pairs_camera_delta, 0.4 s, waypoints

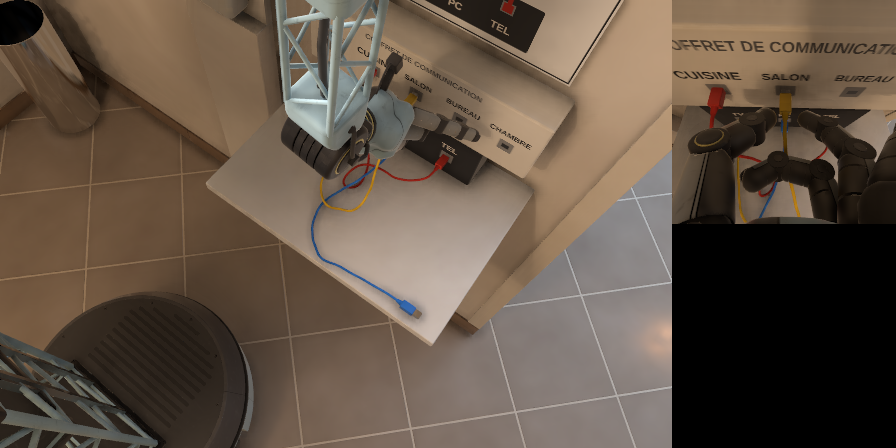R 108 -193 895, 44 -31 84, 80 57 -21, 24, tips 0 -21 176, 30 126 156, 0 27 178, -30 -26 120. Camera 1780, 2 -42 -91

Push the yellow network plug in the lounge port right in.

position x=+0 y=+0 z=+0 grip=-24 thumb thumb_x=+0 thumb_y=+12 thumb_z=-2 index index_x=+0 index_y=+0 index_z=-1 middle middle_x=+0 middle_y=-23 middle_z=-7 ring ring_x=+0 ring_y=+0 ring_z=+1
